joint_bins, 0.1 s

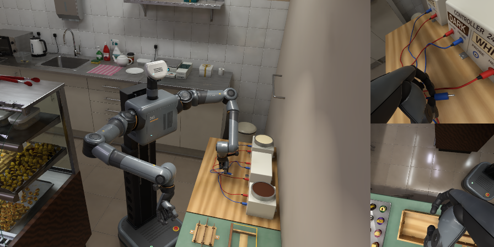R joints 72 83 -77 96 -102 71 29, 604 -344 251, 81 -10 -58, -59 -20 -78, 13, tips 17 26 108, 26 67 109, 6 44 75, -13 40 67. L joints 69 78 -103 110 -107 67 4, 412 296 54, 34 -21 -92, 57 -73 38, 0, tips 17 -36 108, 24 -53 109, 6 -44 67, -13 -42 59. Torso joints 726. Base. Camera 1265 -940 1254, -62 61 -49, 69 72 3

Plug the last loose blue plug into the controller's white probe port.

128 128 128 128 128 128 128 36 128 128 128 128 128 128 128 128 128 128 128 128 124 134 129 124 138 124 131 0 128 128 128 128 128 128 128 128 128 128 128 128 128 128 128 128
